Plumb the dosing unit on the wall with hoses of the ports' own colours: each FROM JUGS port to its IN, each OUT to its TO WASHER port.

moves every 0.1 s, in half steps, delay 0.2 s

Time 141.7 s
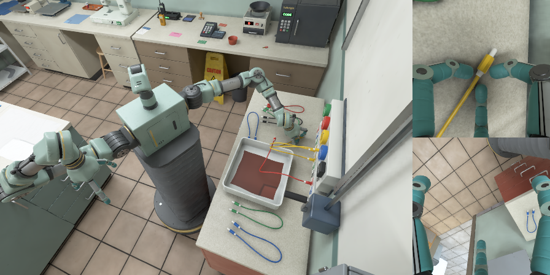C552 R389672338500600500600500510142t500418647i571541647m429541647e330649329 L622779456557582506581442507026t500521633i518489633m482490632e551692499

L498496501
hold
Lm500498501
hold
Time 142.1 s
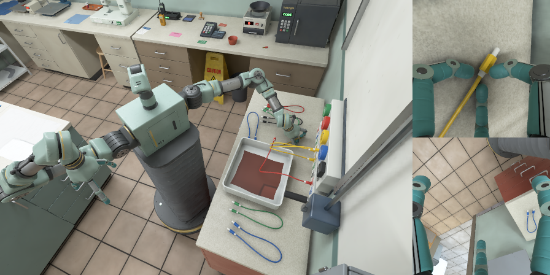C552 R389672338500600500600500510142t500418647i571541647m429541647e330649329 L621780456557582506581442507025t500521633i518491633m482491632e551692498

Li501499500
hold
Lt500495500i496502500m504502500
L499500502
L499502502498498499500t500495500i495503500m505503500
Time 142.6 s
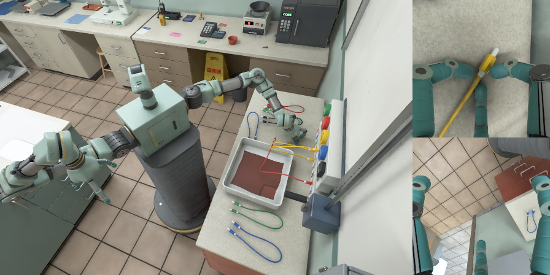C552 R389672338500600500600500510142t500418647i571541647m429541647e330649329 L622780456557582506581442508026t500521633i518489633m482489633e551692498

L499504502t500496500i495503500m505503500
Lt500499500i495503500
L497504503t500501500i495503500m505503500
L497506503i495503499m505503499
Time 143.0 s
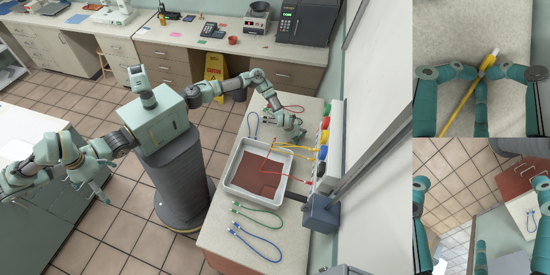C552 R389672338500600500600500510142t500418647i571541647m429541647e330649329 L622780456558582505581442509014t500516633i512493633m487493633e551692498

L499506504i495503499m505503499
L499506504i499500499m505503499
Lt500498499i496501497m504501497
Lt500495498i494502496m506503496
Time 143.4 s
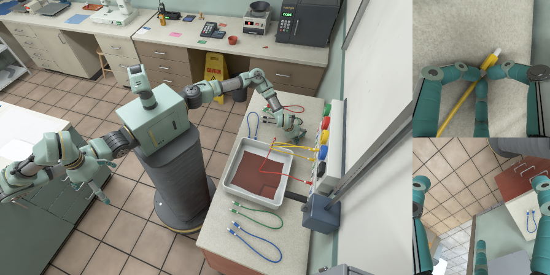C552 R389672338500600500600500510142t500418647i571541647m429541647e330649329 L621780456558582505581442509011t500518632i509496633m490495634e551692498

L501502502
L501496502t500496499
L501486502501502498500
L499472502500500492500t500498500i493502496m506502496
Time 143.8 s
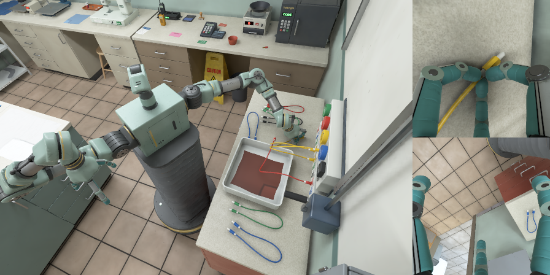C552 R389672338500600500600500510142t500418647i571541647m429541647e330649329 L621780456558582505581442509008t500515631i509496633m491496633e551692498

L498456501502500478500i492502495m507502495
L495444503504500464500t500497499i491503495m508503495
L496438501506500450500t500499500i493501497m506502497
L496438501506500443500
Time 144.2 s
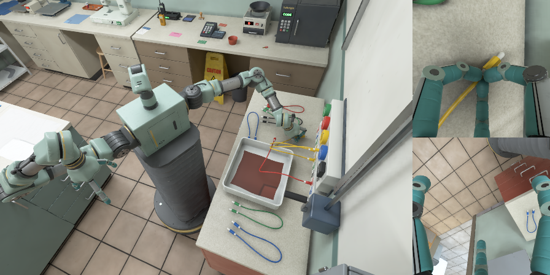C552 R389672338500600500600500510142t500418647i571541647m429541647e330649329 L622777456562578506578437508005t500512630i509498632m491497632e550692500

L496450499504500449500m507501497
L499462498501500461500i493501496
Lm508502496
L498488499t500499500i492502495
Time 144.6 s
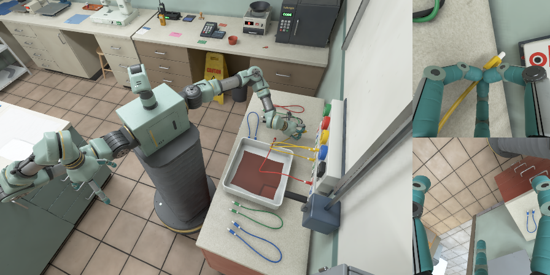C552 R389672338500600500600500510142t500418647i571541647m429541647e330649329 L622767457581557508557418506004t500511630i508498633m491497633e549693503

hold
L498496501501500498500i492501496
L498496501
hold
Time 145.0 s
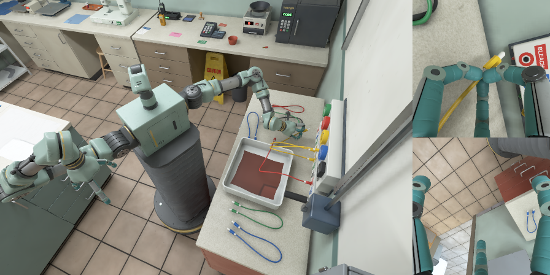C552 R389672338500600500600500510142t500418647i571541647m429541647e330649329 L622766456585552508551414506003t500511630i509498633m491497633e549693503

Li492502495
L494498507500498500500
L489498516500494500500
L479500536500486500500
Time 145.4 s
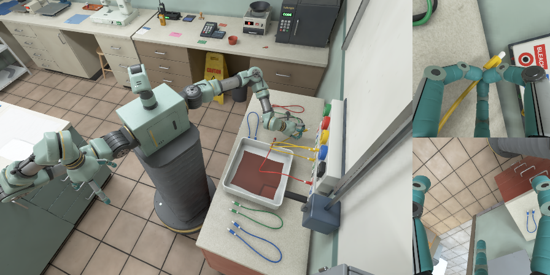C552 R389672338500600500600500510142t500418647i571541647m429541647e330649329 L622765456585551508551414506003t500511630i509498634m491498633e549693503

L467504555500476500500
L448506578500468500500
L430506598500464500500
L410504607500468500500
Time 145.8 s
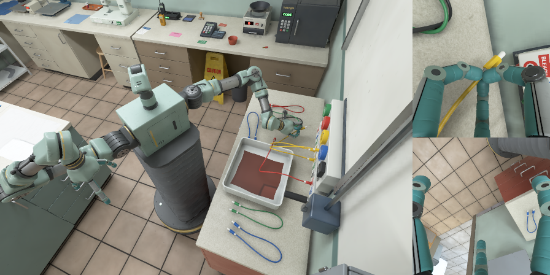C552 R389672338500600500600500510142t500418647i571541647m429541647e330649329 L619766462584551516551414510003t500510630i509499634m491498633e548693505

L395500609500474500500
L381492594501486502500
L372482575501496504500t500499500i491502495m509502495
L373468548502504513500i490502494m510503494e433482580
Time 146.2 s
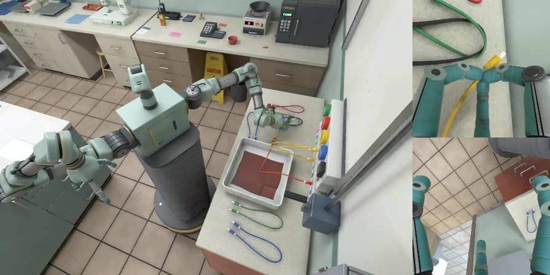C552 R389672338500600500600500510142t500418647i571541647m429541647e330649329 L605767479580552529548414518003t500510630i509499634m491498633e543693513

L386456521503506526500t500498499i489503493m511503493e435484573
L406440493507506540500t500497499i487504492m512504492
L429424467513504550500t500496498i486504491m513504491
L453412440523508550500t500495498i485505490m514505490
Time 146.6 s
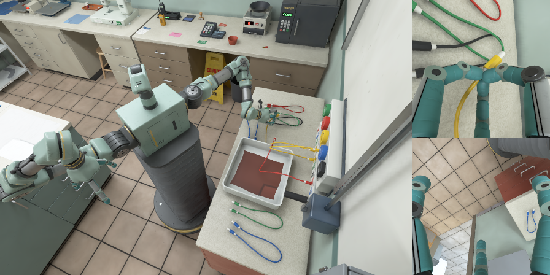C552 R389672338500600500600500510142t500418647i571541647m429541647e330650329 L587764487577556529553417517002t500510630i509499634m491498633e533690526

L476402420530514546500i485505489
L494398400538522534500
L507396385544532519500t500495497m515505490
L516400373549540504500
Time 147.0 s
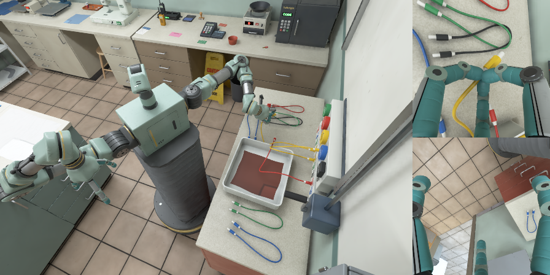C552 R389672338500600500600500510142t500418647i571541647m429541647e330649329 L578750478560572534576435505001t500509630i508499634m491499634e533689526

Re500500500 L524404367548548493500e585476358
L534412364549550489500i484505489e572452354
L540422364549548489500t500496498i486504491m513504491e560432351
L550440367550544492500t500498499i489502493m510502494e547430347
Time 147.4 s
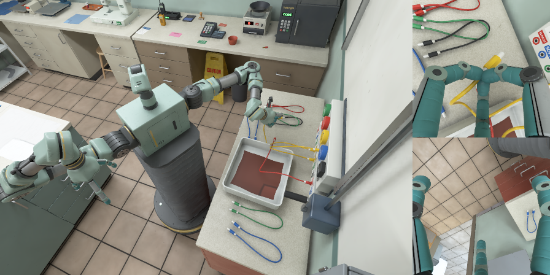C552 R389672338500600500600500510142t500418647i571541647m429541647e330649329 L581734458565565538575440473001t500509631i508499634m492499634e547688508

L558460367551538498500t500499499i490502494e536440350
L569486372548530501500m510502494e526470353
L577504381543524504500t500498499i489503493e519504370
L578520396534518504500t500497498i488503492m512503492e513530391
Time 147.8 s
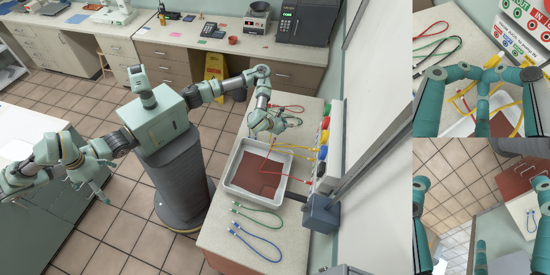C552 R389672338500600500600500510142t500418647i571541647m429541647e330649329 L590725436576552538563451440001t500509631i508499634m491499634e555678484

L577526416524514503500i487504491m513504492
L568526439514510502500t500496497i486504490m514504490
L557518461t500495497i485505489m515505490
L542512479i484505489m515505489
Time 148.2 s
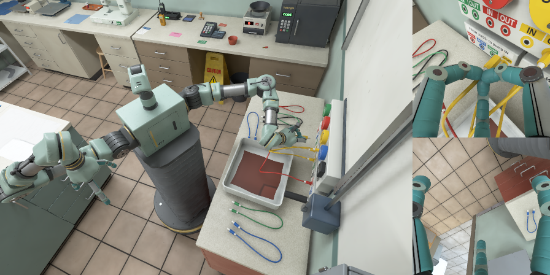C552 R389672337500600500600500510142t500418647i571541647m429541647e330650329 L602727419579546540558465426001t500509631i508499634m492499634e558679465

L528508489
Lt500497498i487503491m512504492
L507500498t500499499i490502494m510502494
L502498501i489502493
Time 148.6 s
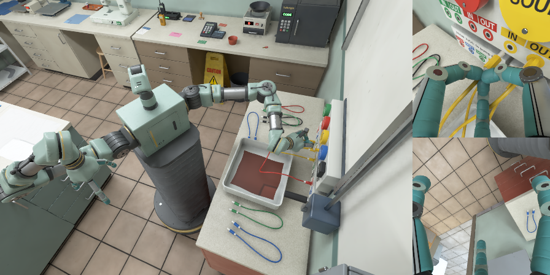C552 R389672338500600500600500510142t500418647i571541647m429541647e330650329 L609730415580546539556466425001t500509631i508499635m491499634e558684460

Lt500498499m511503493
Lt500497498i487504491m513504492
Lt500496497i486504490m514504490
L499496502t500495496i484505488m515505489
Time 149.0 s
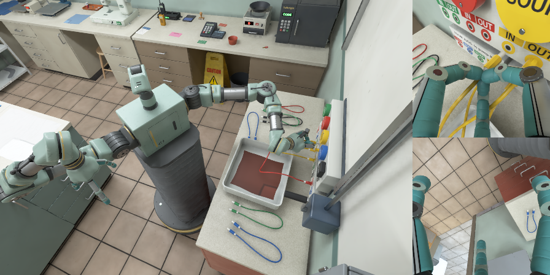C552 R389672338500600500600500510142t500418647i571541647m429541647e330650329 L610730414580546539556466424001t500509631i508499635m491499634e558684460

L504496499m516505489
L509496498t500495497
L514496496
L516496494
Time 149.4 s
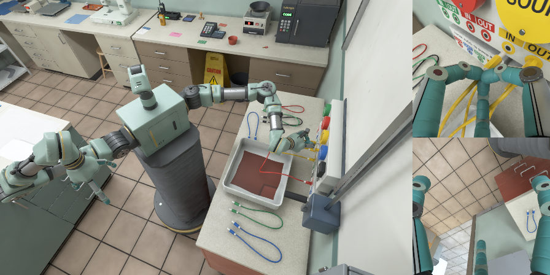C552 R389672338500600500600500510142t500418647i571541647m429541647e330650329 L610730414580546539556466425001t500508630i508499635m492499634e558684460

L516496494
L516496494
L514496496
L513498498
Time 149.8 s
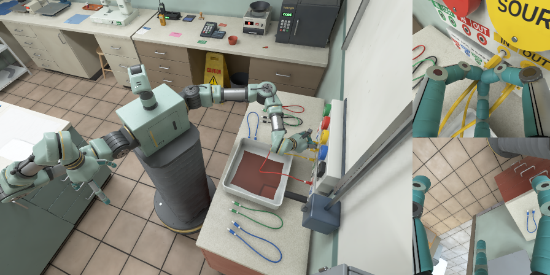C552 R389672338500600500600500510142t500418647i571541647m429541647e330650329 L613730413580546539556466424000t500508631i508499635m492499634e558685459

Lt500495497
hold
hold
L506498500i483507488m516507488
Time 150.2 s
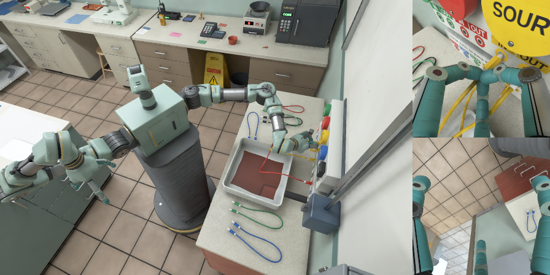C552 R388672338500600500600500510142t500418647i571541647m429541647e330650329 L614730413580546539556466424000t500507630i508498635m492498634e558685458

hold
hold
hold
L509498498497506495500
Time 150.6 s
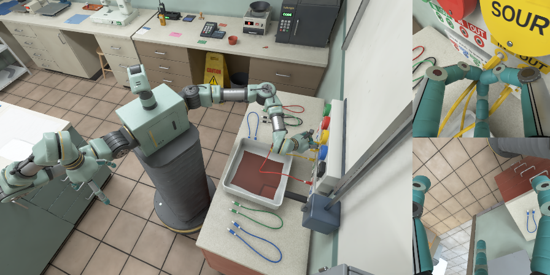C552 R389672338500600500600500510142t500418647i571541647m429541647e330649329 L614730412580546539556466424000t500507630i508498635m492498634e558685458

L513496498496514491500
L518496497494520486500
L521496498494522484500
L524498495494518486500
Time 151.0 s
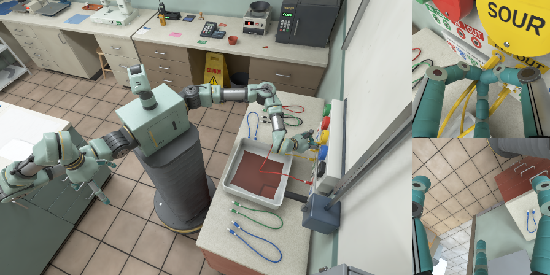C552 R389672338500600500600500510142t500418647i571541647m429541647e330649329 L615730412582545536553465423000t500507631i508498635m492498634e558686459

L529498492496514491500
L532498489498508493500
L534498489
L529498492
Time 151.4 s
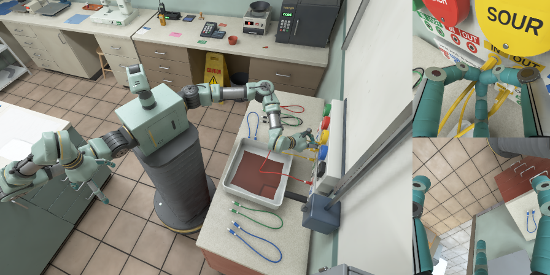C552 R388672338501600500600499510142t500418647i571541647m429541647e330649329 L616729412588540526543460419000t500506630i508496635m492495635e558687463

hold
L527498493
hold
hold
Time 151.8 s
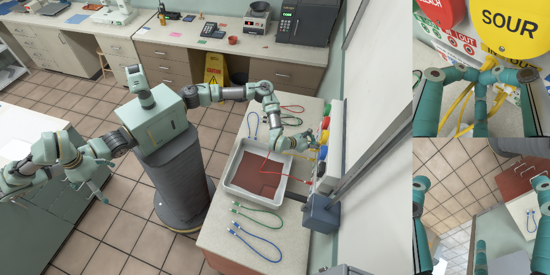C552 R387672338501600500600499510142t500418647i571541647m429541647e330649329 L617729411589539525541459418001t500505630i508494635m491494634e558688463

L517498499
L506500502
L496500505
L490500507
L490500507498500499500
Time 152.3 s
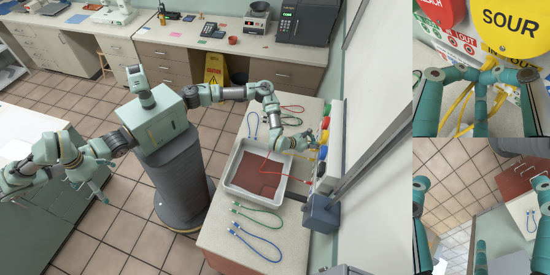C552 R388672338500600500600500510142t500418647i571541647m429541647e330649329 L617729411589539525540459418001t500505630i508495635m491495634e558688464

hold
hold
hold
Li483507487
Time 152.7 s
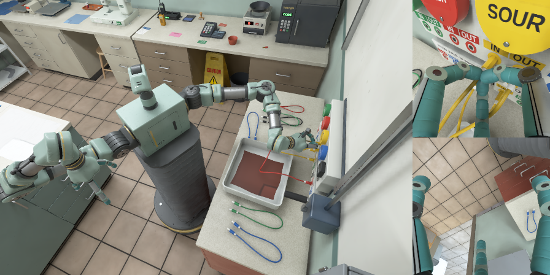C552 R389672337500600500600500510142t500418647i571541647m429541647e330649329 L616730412589539524540459418000t500507631i508498635m492498635e559687465

Lm516506488
Lt500496497i485505489m514505490
Lt500501499i492501493m507501494
Lt500509501i503495496m496495497
Lt500513502i509491497m490492498
Li510491498m490491498
